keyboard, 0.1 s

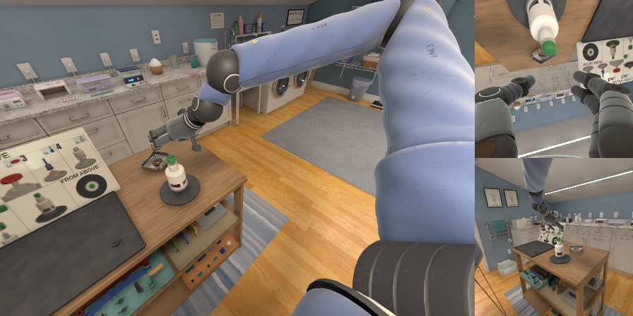R -241 369 535, -64 66 40, -69 -25 -68, 69, tips 0 -47 176, 15 45 178, -15 45 178. Camera 1429, 0 65 76, 100 0 0

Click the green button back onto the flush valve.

> d3 r14 s2
